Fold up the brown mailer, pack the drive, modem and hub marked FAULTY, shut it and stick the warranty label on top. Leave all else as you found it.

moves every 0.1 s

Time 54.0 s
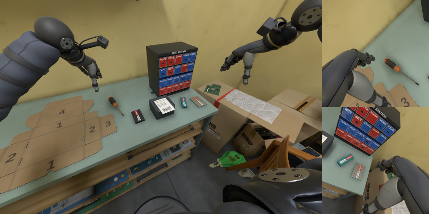C543 R580552353500600500469500595096t515488623i521606624m504606625r487607622l472604602e635536274 L435563356500600500531500405096t515512623i521394624m504394625r487393622l472396602e396552278 E482543

hold
R500497500 L500498500
R500491500e500491500 L500491500e500491500
R500484500e500484500 L500483499e500483500
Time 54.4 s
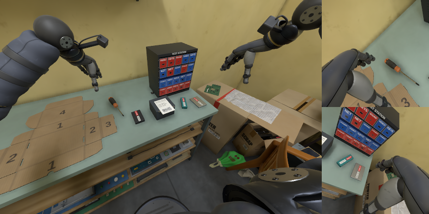C544 R580551353500600500469500595096t515488623i521606624m504606625r487607622l472604602e635535274 L435563356500600500531500405096t515512623i521394624m504394625r487393622l472396602e396552278 E482543

R500477499e499477499 L500476499e500478500
R500477499e499476499 L500477499e501480501
R500477500e500478500 L500478500e501479501
R500478500e500478500 L500478500e500478500
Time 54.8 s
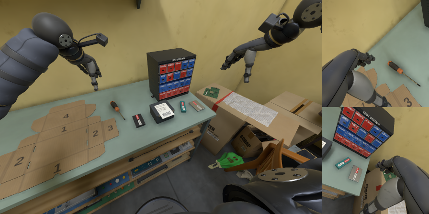C543 R580550353500600500469500595096t515488623i521606624m504606625r487607622l472604602e635535274 L435562356500600500531500405096t515512623i521394624m504394625r487393622l472396602e396552278 E482543

R500479500e500479500 L500479500e500478500
R500479500e500480500 L500479500e500479500
R499481500e500481501 L499481500e500481500
R499484500e501485501 L500484500e499482499
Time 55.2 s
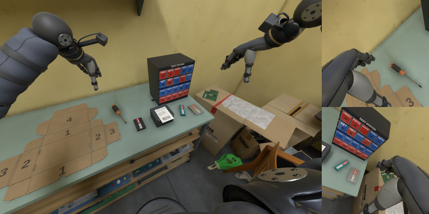C543 R579550353500600500469500595096t515488623i521606624m504606625r487607622l472604602e634535274 L435561356500600500531500405096t515512623i521394624m504394625r487393622l472396602e396552278 E482543

R500491500e502492502 L500491500e498488499
hold
hold
L500501500
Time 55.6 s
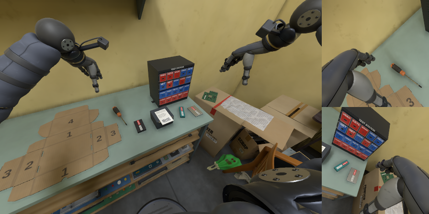C543 R580553353500600500469500595096t515488623i521606624m504606625r487607622l472604602e635537274 L435564356500600500531500405096t515512623i521394624m504394625r487393622l472396602e396553278 E482543

hold
hold
E509500
E533499
E567498
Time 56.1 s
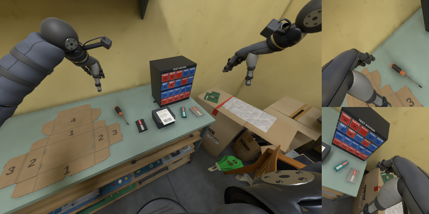C543 R584552350500600500473500596096t515488623i521606624m504606625r487607622l472604602e637536269 L440564359500600500527500404096t515512623i521394624m504394625r487393622l472396602e398552282 E484543

E599497
E622496
E630496
E622497
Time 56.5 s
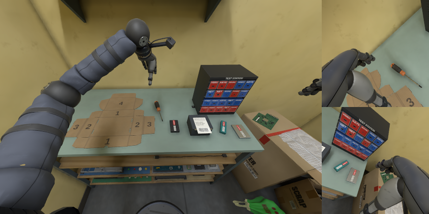C543 R630553302500600500519500598096t515488623i521606624m504606625r487607622l472604602e641537206 L505564375500600500481500402096t515512623i521394624m504394625r487393622l472396602e433553325 E511542

E599497
E564498
hold
hold
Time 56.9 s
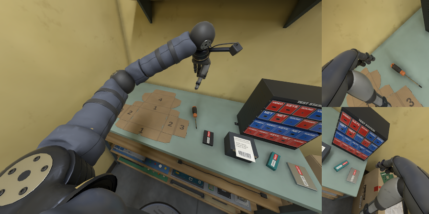C542 R647553257500600500550500587096t515488623i521606624m504606625r487607622l472604602e626537163 L552564367500600500450500413096t515512623i521394624m504394625r487393622l472396602e468553343 E530542

hold
hold
hold
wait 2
Rt511507502i500505498m500502500
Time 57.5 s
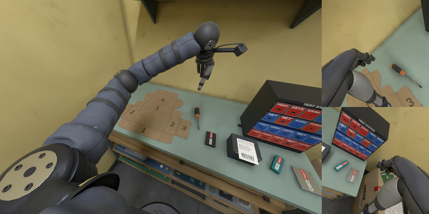C542 R648553254500600500552500585096t515488623i521606624m504606625r487607622l472604602e624537160 L556564366500600500448500415096t515512623i521394624m504394625r487393622l472396602e471553344 E532542

Rt543532499i502515493m500510498r500506498l499501499
Rt559563483i504530481m500524494r498514495l496506496
Rt543584463i505528479m500538483r496527485l492513490
Rt498584454i504522479m501533480r496529481l491515487
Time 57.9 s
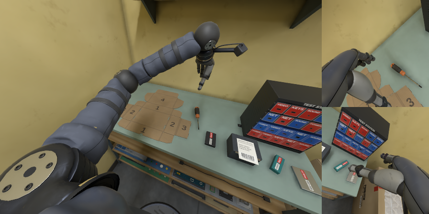C542 R648553254500600500552500585059t581564598i525636606m504641614r485629611l466612597e624537160 L556564366500600500448500415096t515512623i521394624m504394625r487393622l472396602e471553344 E532542

Rt482553469i502510489m501515489l493512488
Rt483521488i500504496m500507493r499508492l496507492
Rt491504499i498496504m500499501r499501498
Rt495491508i492469522m499466519r500483512l498499500
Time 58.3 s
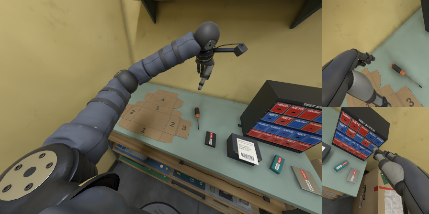C542 R648553254500600500552500585028t559600577i525637604m504648607r483641601l461619590e624537160 L556564366500600500448500415096t515512623i521394624m504394625r487393622l472396602e471553344 E532542

Rt490477512i490435527m500416512r503436519l503470514
Rt481463509i493426518m501405475r506406488l512432502
Rt469457497i499445503m502436454r506424454l515427471
Rt474467492i501473497r503466451l508456458
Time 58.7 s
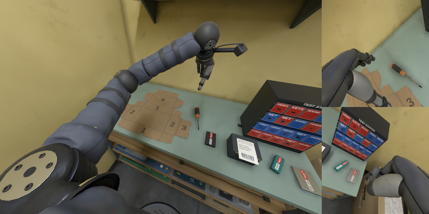C542 R648553254500600500552500585000t533557586i516557627m505545586r489541582l473541581e624537160 L556564366500600500448500415096t515512623i521394624m504394625r487393622l472396602e471553344 E532542

Rt486482494i500492498l505489471
Rt494494497i500496499m501498493r501500492l503499491
Rt498498499i501496499m500500494r500500497l502500495
R500502500t498498499l501501496
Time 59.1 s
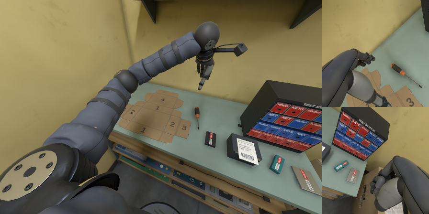C542 R648553254500600500552500585000t523545581i517550625m506543576r490540567l477538562e624537160 L556564366500600500448500415096t515512623i521394624m504394625r487393622l472396602e471553344 E532542

R502507501500501501500i500498499
R504515502t499500499
R506524504500502502500t499500500
R506533508500503503500i500499500
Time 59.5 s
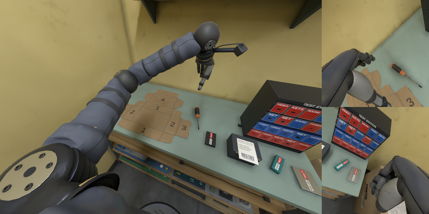C542 R650561255497600500554501584000t521544580i517548624m506544574r490540566l478539559e626542161 L556564366500600500448500415096t515512623i521394624m504394625r487393622l472396602e471553344 E532542

R504541513500502503500i500498500e511534511
R499547519500501503500i500499500e511541514
R493550527501500503500i500501500e512544520 Le500500499
R485550535501498502500e512543528
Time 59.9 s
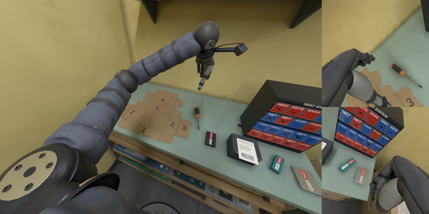C542 R649579262493600501555503583000t521544580i517547624m506544574r490540566l478539559e630558167 L556564366500600500448500414096t515512623i521394624m504394625r487393622l472396602e471553344 E532542

R475548543501496500500e511544535
R466544549502494499500i500502501e509541541
R457538554503492498500i500502501e506538546
R449529555504490496500e504533550
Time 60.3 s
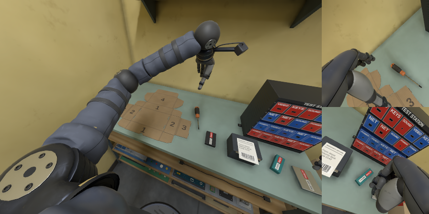C542 R635597283493600502547501588000t521544581i518547624m506544574r490540566l478539559e634576185 L556564366500600500448500415096t515512623i521394624m504394625r487393622l472396602e471553344 E532542

R443521554505488495500e501527552
R439513550506488494500e498522552
R439507544507488494500e495516550
R441502538508488494500e494511545
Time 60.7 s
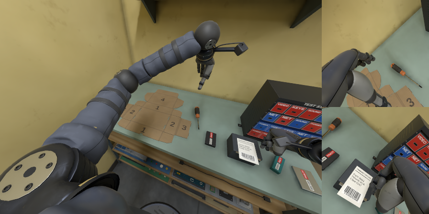C542 R607604307502599511529489595000t521544581i518548625m506544574r490540566l478539559e634586207 L556564366500600500448500415096t515512623i521394624m504394625r487393622l472396602e472553344 E532542

R446498530508489495500e493507540
R453497523507491496500e493504534
R463497516505493496500e494502526
R474497510504495497500e495500518
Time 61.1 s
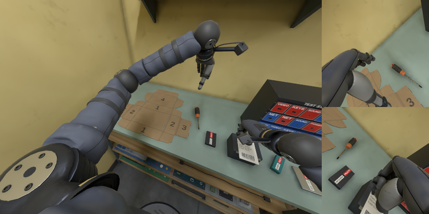C542 R589603316507598521515479596000t521544581i518548625m506544574r490540566l478539559e631588222 L556564366500600500448500415096t515512623i521394624m504394625r487393622l472396602e472553344 E532542

R486498505502497499500
R495499502
hold
hold
hold
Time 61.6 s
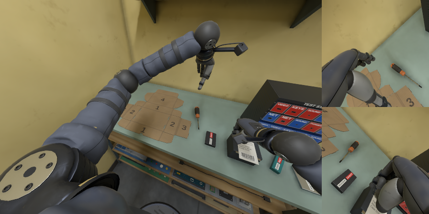C542 R586602318506597522514478597000t521544581i518548625m506544574r490540566l478539559e630588225 L556564366500600500448500415096t515512623i521394624m504394625r487393622l472396602e471553344 E532542

Lt501500500i500499500
Lt520488503i501493497m500496500r500499500
Lt550458495i502483492m500486497r499491497l499498499
Lt557429477i504469479m500466488r498484494l495492495
Lt531413458i505471478m500467485r496471483l491486489
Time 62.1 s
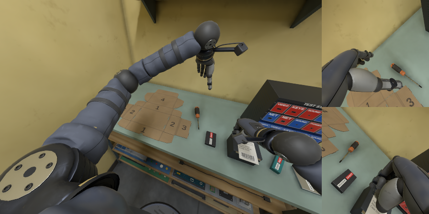C542 R586602318506597522514478597000t521544581i518548625m506544574r490540566l478539559e630588225 L556564366500600500448500415088t554486623i522383619m504383624r487387620l471394601e471553344 E532542

Lt492425457m500473483l491486487
Lr498486489
Lt484482490i500496496m501493492r499495495l497496495
Lt497500501i496509508m500507505r499500500
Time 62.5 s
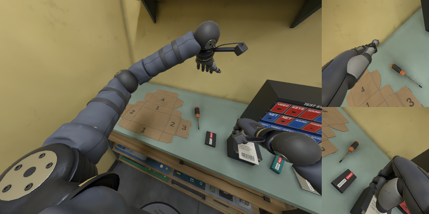C542 R586602318506597522514478597000t521544581i518548625m506544574r490540566l478539559e630588225 L556564366500600500448500414029t560399576i526362603m504349605r483360603l462381590e471553344 E532542

Lt496514510i491540523m499550522r500523514l500508506
Lt488528512i491571524m500593503r504574512l506545515
Lt476539506i496571511m502591463r507593475l514573492
Lt470541495i500549499m503552453r506566449l513565463
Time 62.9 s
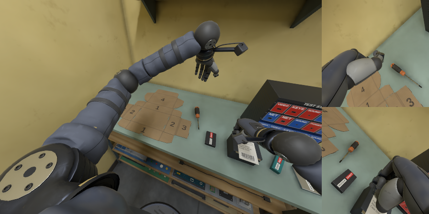C542 R586602318506597522514478597000t521544581i518548625m506544574r490540566l478539559e630588225 L556564366500600500448500415000t545425588i516429629m504443607r487437612l461435604e471553344 E532542

Li501523496r503523455l517527459
Lt488514495m501502492l505503477
Lt494505497i500505499m500500495r500500494l501501493
Ll501500496
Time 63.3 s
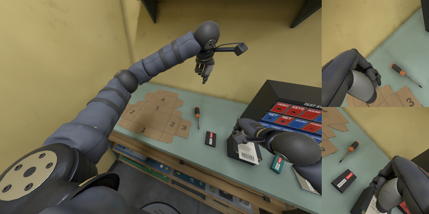C542 R586602318506597522514478597000t521544581i518548625m506544574r490540566l478539559e630588225 L556564366500600500448500415000t524454582i517451625m506457577r490460567l478461562e471553344 E532542

L499503500t497502499l500500497
L498509499500502499500m500500499
L496517498501503499500
L493524497501505498500e487524501
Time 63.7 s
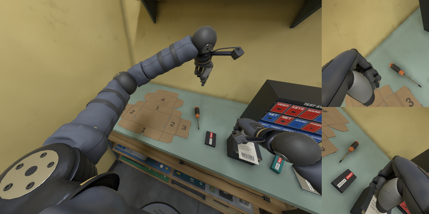C542 R586602318506597522514478597000t521544581i518548625m506544574r490540566l478539559e630588225 L555566365501600500447500415000t521456581i517452624m506456575r490460566l478461559e469556345 E532542

L490531496501506498500e482532500
L488535493502507497500e478537498
L485537490503507497500e474540495
L481538486503508497500e469540492
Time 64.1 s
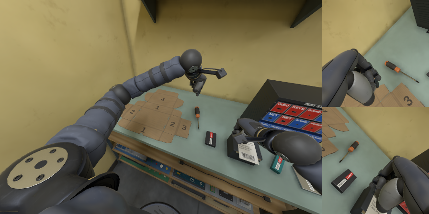C542 R586602318506597522514478597000t521544581i518548625m506544574r490540566l478539559e630587225 L550582362505600503438506422000t521456581i517452624m506456574r490460566l478461559e460571344 E532542

L479537483504508496500e467540488
L477534480504508496500e465537485
L477530478505508497500e465532483
L477525477505508497500e466526482
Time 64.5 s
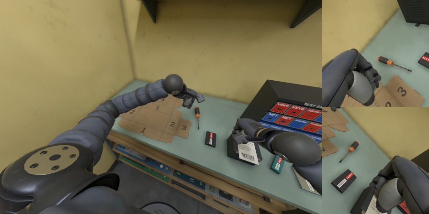C542 R586602318506597522514478597000t521544581i518548625m506544574r490540566l478539559e630588225 L542595356510599508431513429000t521456581i517452624m506456574r490460566l478461559e445587338 E532542

L479521477505507498500e468521483
L481516478505506498500e473516484
L484511480504505499500e477512486
L488508484503504499500e483509488
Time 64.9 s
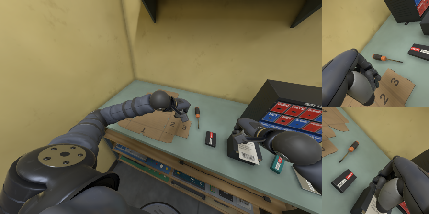C542 R586602318506597522514478597000t521544581i518548625m506544574r490540566l478539559e630587225 L533604345515598515424521438000t521456581i517452624m506456574r490460566l478461559e433594330 E532542

L492505489502503500500
hold
hold
L500500500
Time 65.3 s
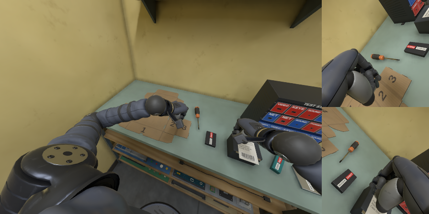C542 R586602318506597522514478597000t521544581i518548625m506544574r490540566l478539559e630588225 L531605342516597517423523441000t521456581i517452624m506456574r490460566l478461559e430595329 E532542

hold
hold
Le502507497
L501500500e509521491
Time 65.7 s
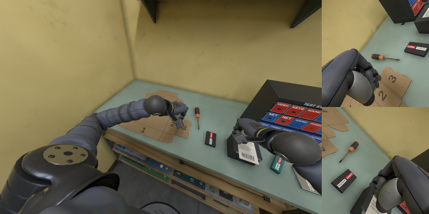C542 R586602318506597522514478597000t521544581i518548625m506544574r490540566l478539559e630588225 L531605342516597517423523441000t521456581i517452624m506456574r490460566l478461559e431596328 E532542

Le515531486
L500500500500500500500e519534482
L500500500e521534480
Le524533479
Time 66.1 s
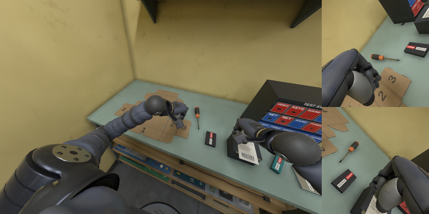C542 R586602318506597522514478597000t521544581i518548625m506544574r490540566l478539559e630588225 L531605342516597516423523441000t521456581i517452624m506456574r490460566l478461559e438610321 E532542

Le527531478
Le530529476
Le529524477
hold
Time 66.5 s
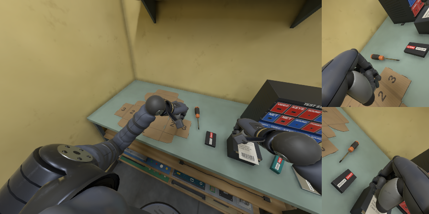C542 R586602318506597522514478597000t521544581i518548625m506544574r490540566l478539559e630588225 L531605342516597516423523441000t521456581i517452624m506456574r490460566l478461559e450622311 E532542

hold
hold
hold
B500500503
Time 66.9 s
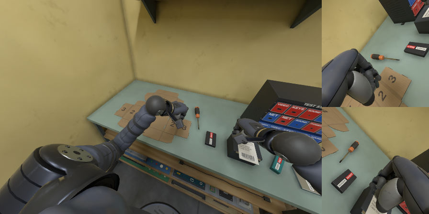C542 R586602318506597522514478597000t521544581i518548625m506544574r490540566l478539559e630588225 L531605342516597516423523441000t521456581i517452624m506456574r490460566l478461559e452622310 E532542

B500500510
B500500519
R499500500 B500500527
R498500501 L498500501 B500500535
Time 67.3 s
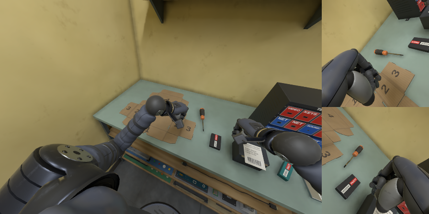C542 R586602317506597522514478596000t521544581i518548625m506544574r490540566l478539559e630588223 L531605342516597517423523441000t521456581i517452624m506456574r490460566l478461559e453622311 E532542

L498500500 B500500542
B500500550
L499500500 B500500556
B500500562
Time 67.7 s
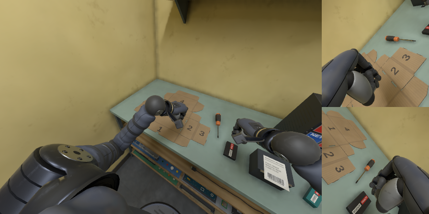C542 R586602318506597522514478597000t521544581i518548625m506544574r490540566l478539559e630588222 L531605342516597517423523441000t521456581i517452624m506456574r490460566l478461559e453622312 E532542

B500500567
R499500500501499500500 B500500572
B500500576
B500500579
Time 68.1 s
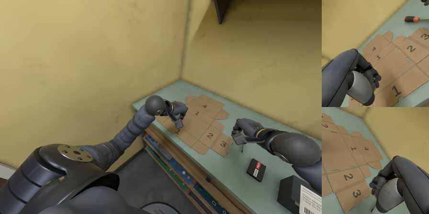C542 R586602318506597523513477596000t521544581i518548625m506544574r490540566l478539559e630588221 L531605342516597516423523441000t521456581i517452624m506456574r490460566l478461559e454622312 E532542

L499500500 B500500581
B500500583
B500500584
B500500584
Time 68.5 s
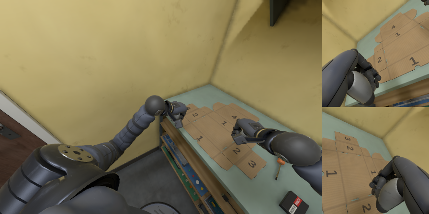C542 R586602318506597523513477596000t521544581i518548625m506544574r490540566l478539559e630588221 L530605343516597516423523441000t521456581i517452624m506456574r490460566l478461559e454622312 E532542

B500500583
B500500581
B500500578
B500500574
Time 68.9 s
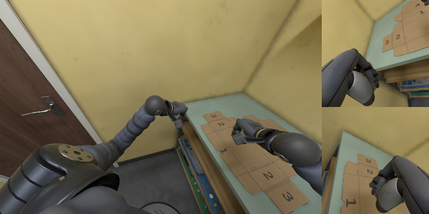C542 R586602318506597522513477596000t521544581i518548625m506544574r490540566l478539559e630588221 L531605343516597516423523441000t521456581i517452624m506456574r490460566l478461559e453622312 E532542

B500500570
B500500566
B500500560
B500500553
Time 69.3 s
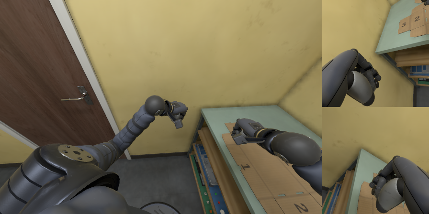C542 R586602318506597522513477596000t521544581i518548625m506544574r490540566l478539559e630588225 L531605343516597516423523441000t521456581i517452624m506456574r490460566l478461559e451622310 E532542

L501499499 B500500546
B500500539
B500500532
R501500499 L501500500 B500500523
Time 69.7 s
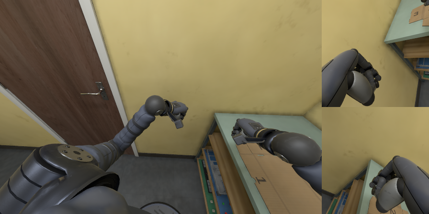C542 R586602318506597523513477596000t521544581i518548625m506544574r490540566l478539559e630588224 L531605342516597516423523441000t521456581i517452624m506456574r490460566l478461559e452622311 E532542

B500500515
R501500499500501500500 L501500499 B500500507
L501500499 B507500502
B521500499
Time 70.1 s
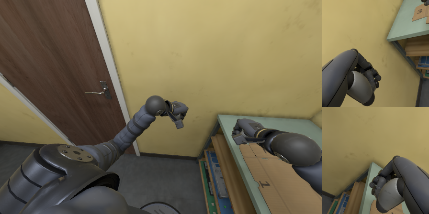C542 R586602318506597523514477596000t521544581i518548625m506544574r490540566l478539559e630588226 L531605343516597517423523441000t521456581i517452624m506456574r490460566l478461559e452622311 E532542

B537500499
B547500500
B550500500
B544500500
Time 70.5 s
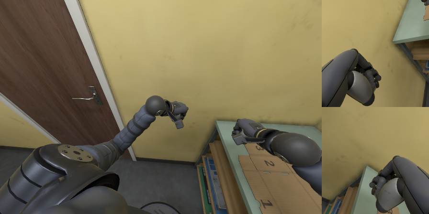C542 R586603317506597522514477596000t521544581i518548625m506544574r490540566l478539559e628588221 L531606342516597516422522441000t521456581i517452624m506456574r490460566l478461559e449622307 E532542

B532500500
B515500500
R498497496 B503500496
B498500489
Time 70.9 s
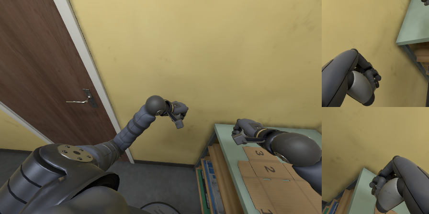C542 R586602317506597522514477596000t521544581i518548625m506544574r490540566l478539559e630588225 L531605342516597516422523441000t521456581i517452624m506456574r490460566l478461559e451622310 E532542

B499500479
B500500470
L503501501 B500500461
L502500500 B500500454
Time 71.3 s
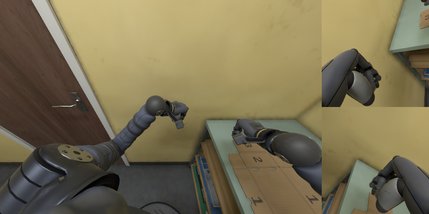C542 R586603317506597522514477596000t521544581i518548625m506544574r490540566l478539559e630588226 L531605342516597516423523441000t521456581i517452624m506456574r490460566l478461559e449622309 E532542

R500499498 B500500447
B500500440
R501500499 B500500434
L501500500 B500500429
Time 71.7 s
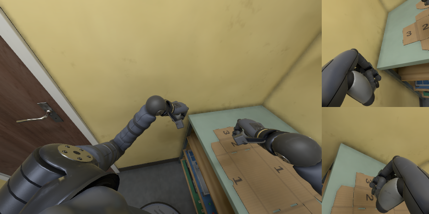C542 R587602317506597522514477596000t521544581i518548625m506544574r490540566l478539559e630588228 L531605342516597516423523441000t521456581i517452624m506456574r490460566l478461559e449622309 E532542

B500500425
B500500421
B500500419
L500500500500501500500 B500500417
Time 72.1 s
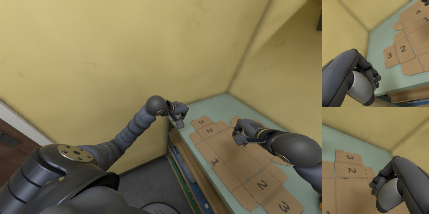C542 R587602317506597522514477596000t521544581i518548625m506544574r490540566l478539559e630588228 L531605342516597516422523441000t521456581i517452624m506456574r490460566l478461559e449622309 E532542

B500500417
L500500500 B500500417
B500500419
B500500421
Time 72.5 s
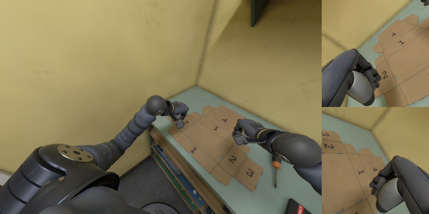C542 R587602317506597522514477596000t521544581i518548625m506544574r490540566l478539559e630588224 L532605342516597516422522442000t521456581i517452624m506456574r490460566l478461559e451622311 E532542

B500500425
B500500429
B500500434
B500500440
